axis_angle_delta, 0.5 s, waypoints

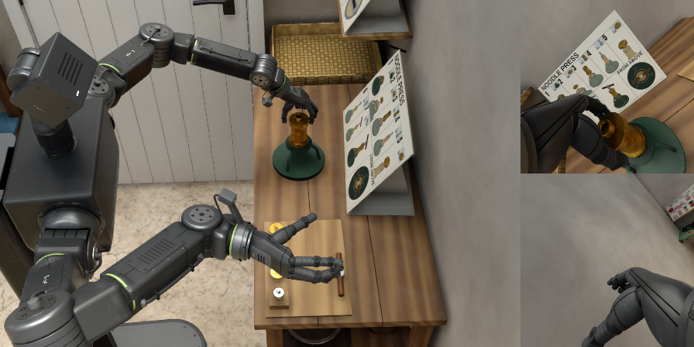R 524 -302 626, 96 27 -4, 27 -96 2, 81, tips 13 -10 103, 18 89 104, 3 90 105, -11 90 102, -24 88 86. L 573 423 182, -2 0 -100, -100 6 2, 64, tips 13 -1 105, 20 -77 106, 5 -78 105, -9 -34 53, -18 -33 48. Base. Camera 410 -873 1473, 2 65 -76, 100 -8 -4

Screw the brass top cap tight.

right position: 0.1 0.0 0.0; rotation: 0.37 0.93 0.07 0.1
left position: 0.2 -0.1 0.1; rotation: 0.01 -0.02 1.00 57.5; gripper: 5.5; thumb: 0.0 -0.5 0.0; index: 0.0 0.5 0.0; middle: 0.0 0.7 0.0; ring: 0.0 0.0 0.2; little: 0.0 0.0 0.1
base: 0.0 0.0 0.0
